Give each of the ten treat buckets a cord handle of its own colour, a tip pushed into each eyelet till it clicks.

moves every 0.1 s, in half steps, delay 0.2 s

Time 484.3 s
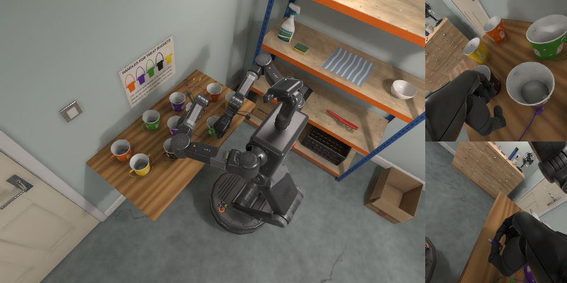C559 R534803440490598486441483421000t518536606i519554608m506545562r490543556l478542551e594741530 L480806458501600507581495558012t517472606i517434608m507457574r490460566l479461560e482754394

L473478464500526502500e481474446
L463472455498532502500
R500498496 L457470451498538504500
R496492500500502500500 L453468449498540504500
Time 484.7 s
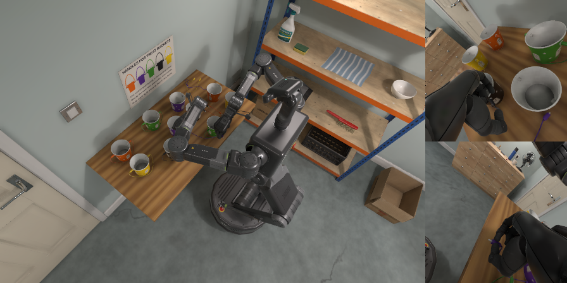C559 R534803440489598486441483421000t518536606i519554608m506545562r490543556l478542551e594741530 L476803453501600507588496547022t516479606i517428608m507457574r490460566l479461560e480750387

R492482504500506502500 L457468449498540504500
R484468510500512502500 L461470455496540504500
R476454514498518502500 L463472461494540504500
R466440521498522504500 L467476469492540504500
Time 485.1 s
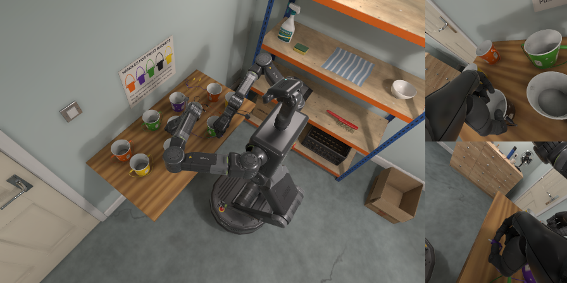C559 R533801441489598486439482423000t518536606i519554608m506545562r490543556l478542551e594741530 L467797443500600505598499521022t516479606i517427608m507457574r490460566l479461560e476745371

R462432525498526504500e506462498 L472478474492538504500
R460428525498528504500e506460500 L476482480492538504500
R458424525498528504500 L476482480490540504500e505486454
R458426523498526504500 L478484480488540504500e507484458
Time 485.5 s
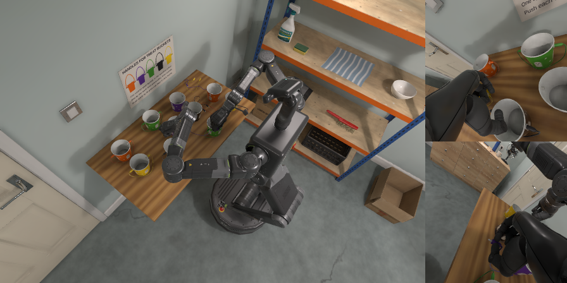C559 R526789445485598487428480433000t518536606i519554608m506545562r490543556l478542551e596736530 L460793437498600500600502494022t516479606i517427608m507457574r490460566l479461560e476741358

R460422521500526504500 L478480482490538504500e507488460
R460422521500524504500 L478480480490538504500e509488458
R462428519498524502500 L478486478490538502500
R460418519498522504500 L476476482490540504500
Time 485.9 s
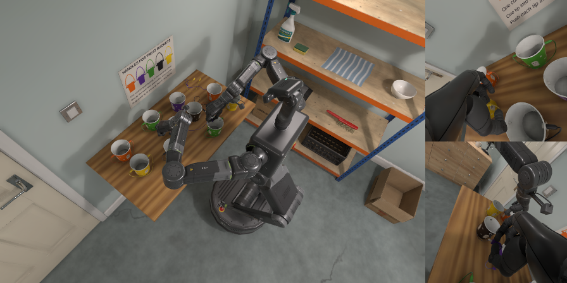C559 R517775450480597490418478448000t518536606i519554608m506545562r490543556l478542551e596728529 L455790433494600494594503467022t516479606i517427608m507457574r490460566l479461560e478738349

R462424517500522504500t502514492 L478484480490540504500
R462422519500522504500 L478482480490538506500
R462422517498522504500 L480482482490538506500
R462422519498522504500 L488482488488536510500
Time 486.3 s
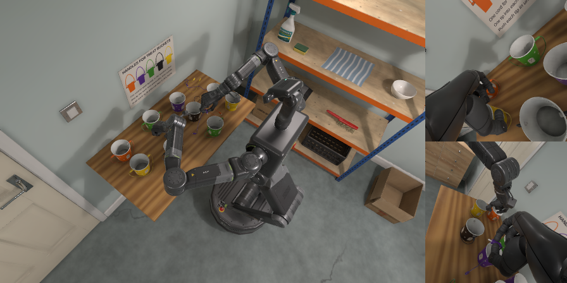C559 R509760453477597492411475461000t518536606i519554608m506545562r490543556l478542551e594721527 L450787429489599489582502443022t516479606i517427608m507457574r490460566l479461560e480737342

R462422519500522504500 L496484492486532514500
R460424517500522504500e486456472 L508486498486528520500
R460430515498520504500e483458470 L514488502486526524500e502494496
R456434511498520504500 L520488504486524528500
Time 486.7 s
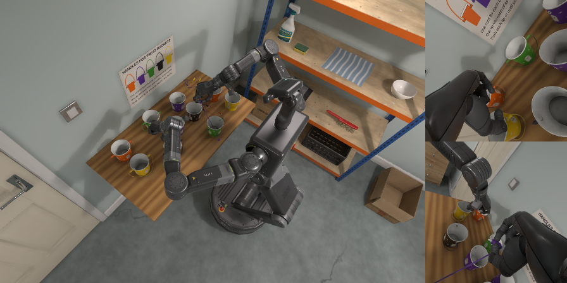C559 R501745457474596495407473475000t518536606i519554608m506545562r490543556l478542551e591713523 L447784426479596484566502425022t516479606i517427608m507457574r490460566l479461560e481737337

R452438507500516502500 L522486504485522530500
R448446503500514502500 L522492504485522530500
R446450501500512502500 L522492506487522530500
R446452501500512504500 L522490506487522530500
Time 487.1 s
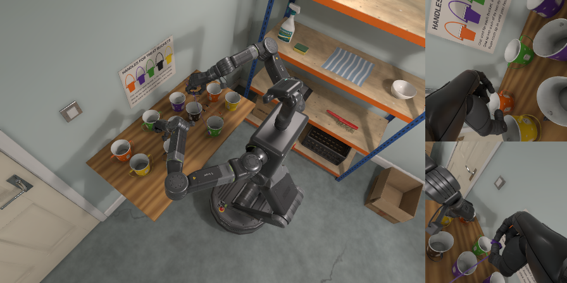C559 R491732459472596497405472487000t518536606i519554608m506545562r490543556l478542551e587706517 L449782426458588480552505415022t516479606i517427608m507457574r490460566l479461560e481736337

R446452501500512504500 L524490506485524530500
R446452499500512504500 L522492504485524530500
R448452499500512502500 L522492504487522530500
R452458499498512502500 L522492504487522532500
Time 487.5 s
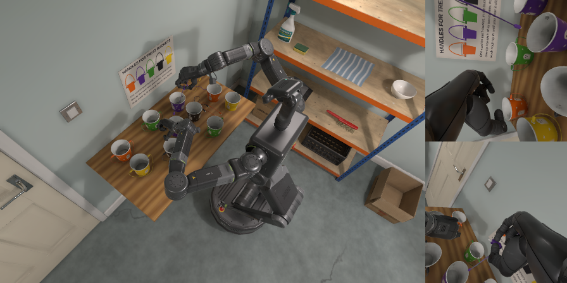C559 R479723459470596499405470495000t518536606i519554608m506545562r490543556l478542551e579702509 L452780427437575480537506407022t516479606i517427608m507457574r490460566l479461560e481736337

R460464499498510504500 L522492504485522532500e500498502
R472474500500506504500 L526494508487522532500
R484480502500504502500 L532496509489522532500
R494492502 L542502513493520534500
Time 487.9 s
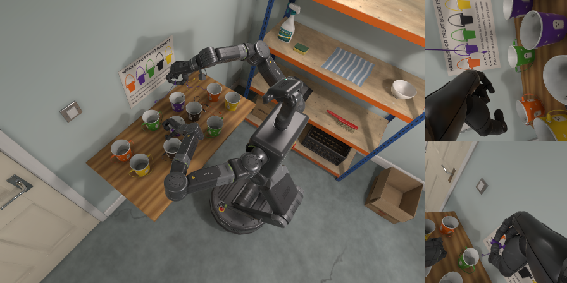C559 R470715459469595500405469502000t518536606i519554608m506545562r490543556l478542551e572699500 L455778428420558484522503402022t516479606i517427608m507457574r490460566l479461560e481737337

L546502517495518534500
L554504521499518534500
L556506521499518536500e487520536
L558508523499518538500
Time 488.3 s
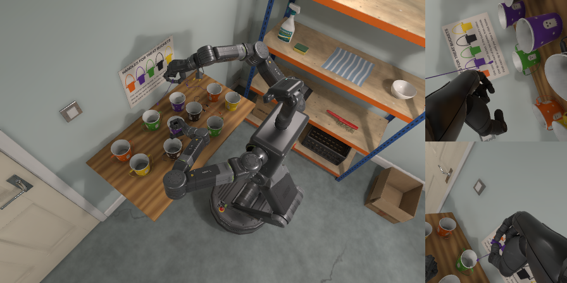C559 R468714459469595501405469503000t518536606i519554608m506545562r490543556l478542551e571698498 L463778431407537494507501400022t516479606i517427608m507457574r490460566l479461560e480739339

L556508523499518538500
L552506521501516532500
L544506515500514528500
L534504511500510522500
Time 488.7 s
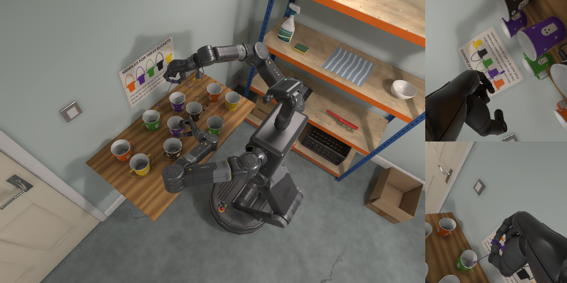C559 R468714459469595501405469503000t518536606i519554608m506545562r490543556l478542551e571699497 L473779436401513506494501400022t516479606i517427608m507457574r490460566l479461560e478744348

L522502508500506514500
L512500506
hold
L504498500498500502500
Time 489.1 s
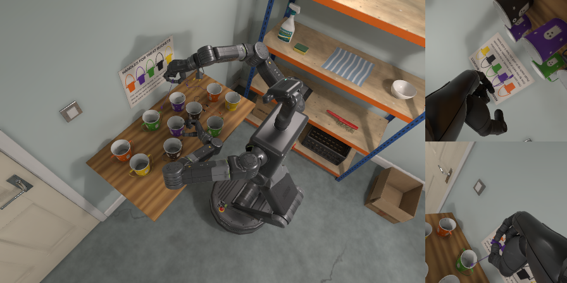C559 R468714459469595501405469503000t518536606i519554608m506545562r490543556l478542551e571699497 L479779438401501512488501401022t516479606i517427608m507457574r490460566l479461560e477749354

hold
hold
hold
hold
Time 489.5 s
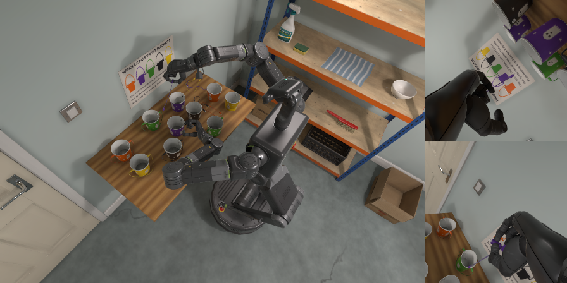C559 R468714459469595501405469503000t518536606i519554608m506545562r490543556l478542551e571699497 L479779438401500512488500401022t516479606i517427608m507457574r490460566l479461560e477749354

L502498502
R504496504 L502498504
hold
hold
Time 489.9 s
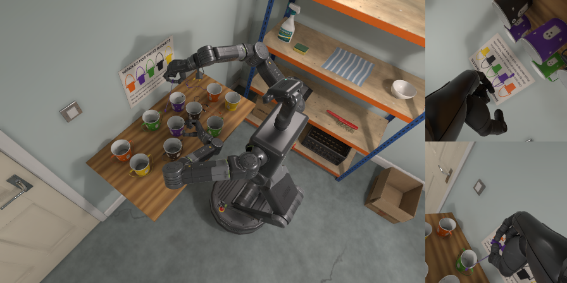C559 R468714459469595501405469503000t518536606i519554608m506545562r490543556l478542551e571699497 L479779439401500512488500401022t516479606i517427608m507457574r490460566l479461560e477749354

hold
R504498500 L504496500
hold
hold
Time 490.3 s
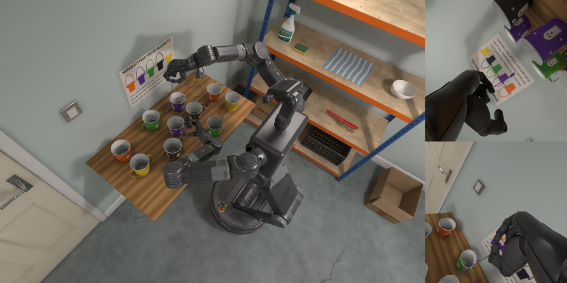C559 R468714459469595501405469503000t518536606i519554608m506545562r490543556l478542551e571699498 L479779439401500512488500401022t516479606i517427608m507457574r490460566l479461560e477749355

hold
hold
hold
hold
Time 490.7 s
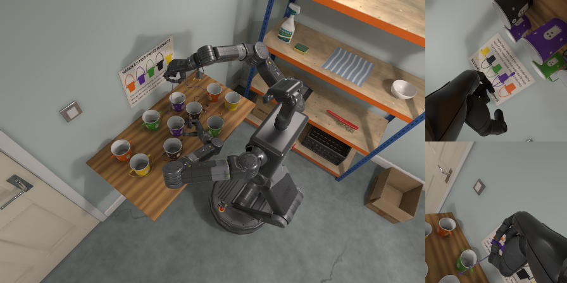C559 R468714459469595501405469503000t518536606i519554608m506545562r490543556l478542551e571699498 L479779439401500512488500401022t516479606i517427608m507457574r490460566l479461560e477749355

hold
hold
hold
hold
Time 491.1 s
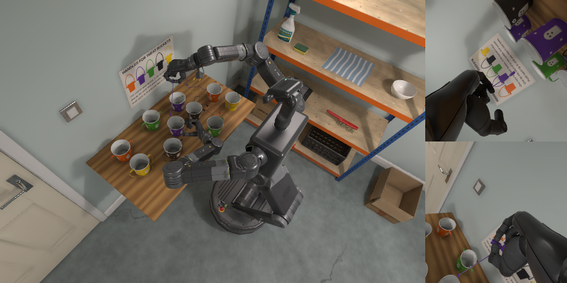C559 R468714459469595501405469503000t518536606i519554608m506545562r490543556l478542551e571699498 L479779439401500512488500401022t516479606i517427608m507457574r490460566l479461560e477749355

hold
hold
hold
hold
